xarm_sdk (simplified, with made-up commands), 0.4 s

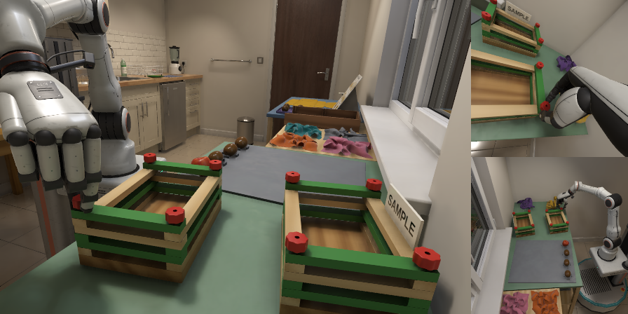R 369 -545 130, 1 0 -100, 87 -50 1, 15, tips 23 40 177, 22 88 179, 9 63 99, -14 59 87, -31 58 79. Base. Camera 689 -908 347, -18 93 -32, 98 20 4
arm.set_servo_cartesian([368.9, -545.4, 129.7, 179.7, -0.2, 59.9])
arm.set_gripper_position(93)
arm.move_thumb(23.1, 39.5, 177.5)
arm.move_index(22.0, 88.0, 179.0)
arm.move_middle(9.4, 63.4, 98.7)
arm.move_ring(-14.3, 58.9, 87.4)
arm.move_little(-31.2, 58.0, 79.0)
base.move(0.0, 0.0, 0.0)

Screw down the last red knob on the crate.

arm.set_servo_cartesian([369.5, -544.9, 129.8, 179.8, -0.3, 59.9])
arm.set_gripper_position(41)
arm.move_thumb(3.0, 46.3, 176.8)
arm.move_index(41.1, 81.5, 178.6)
arm.move_middle(9.3, 63.3, 98.6)
arm.move_ring(-14.4, 58.8, 87.1)
arm.move_little(-30.8, 58.0, 79.1)
base.move(0.0, -0.1, 0.0)
